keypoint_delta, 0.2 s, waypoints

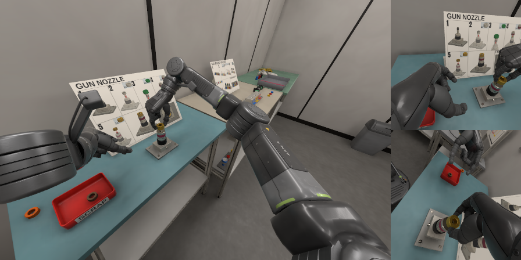R -119 308 435, 0 100 0, -74 0 -68, 15, tips 14 26 124, 15 66 125, 7 45 62, -10 43 56, -22 42 51. L -200 279 282, 37 74 56, 83 0 -55, 35, tips 15 -12 124, 15 -81 126, 7 -43 74, -10 -40 66, -22 -40 59. Base. Camera 436, 5 59 80, 100 -8 0

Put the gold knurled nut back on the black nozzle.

R500502500489500491510500510t501515496i502486496m500499501r500500500l501500500 L500500500503500497496500503t500500500i500500500m500500500r500500499l500500500 B500500500
